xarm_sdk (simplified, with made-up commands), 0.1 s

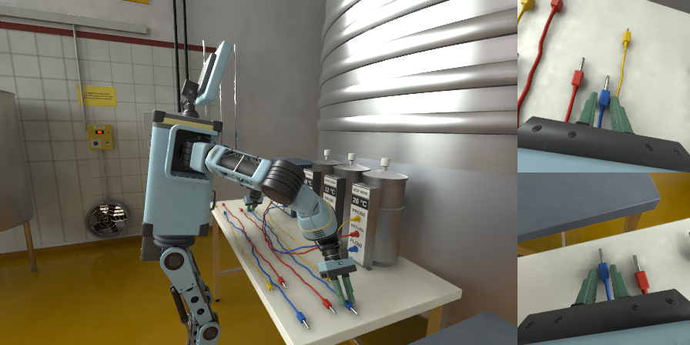R 411 -562 20, 0 -57 -82, -100 0 1, 24. L 413 354 20, 1 57 -82, 100 -1 0, 24. Base. Camera -92 -1095 546, 35 92 -18, 93 -36 1
right.set_servo_cartesian([411.3, -561.8, 20.4, 179.6, -35.0, -89.7])
right.set_gripper_position(185)
left.set_servo_cartesian([412.6, 353.8, 20.1, 179.8, -35.1, 89.8])
left.set_gripper_position(185)
base.move(0.0, 0.0, 0.0)

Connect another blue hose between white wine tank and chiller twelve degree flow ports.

right.set_servo_cartesian([411.4, -561.9, 16.4, 179.7, -35.0, -89.7])
left.set_servo_cartesian([412.7, 353.6, 15.8, 179.7, -35.0, 89.8])
base.move(-0.1, 0.0, 0.0)
